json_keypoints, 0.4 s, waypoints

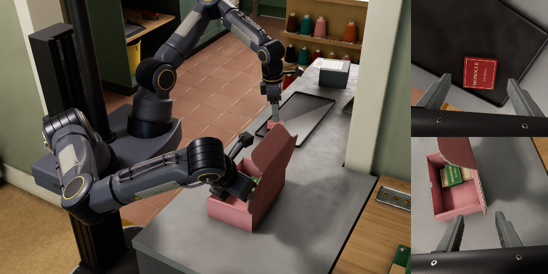R 598 -172 195, -1 61 -79, 98 -15 -12, 45. L 424 393 69, 10 5 -99, 42 -91 0, 81. Base. Camera 1002 -901 888, -47 69 -55, 84 54 -4
{"right": {"points": [598.7, -245.1, 289.8, 566.3, -167.2, 198.6, 629.7, -176.6, 190.9]}, "left": {"points": [412.6, 387.8, 188.6, 445.6, 347.7, 69.3, 403.4, 439.0, 69.3]}, "base": [0.0, 0.0, 0.000]}

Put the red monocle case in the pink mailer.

{"right": {"points": [598.7, -245.2, 290.0, 566.3, -167.3, 198.7, 629.7, -176.7, 191.0]}, "left": {"points": [412.6, 389.0, 143.8, 445.6, 348.8, 24.5, 403.3, 440.1, 24.5]}}
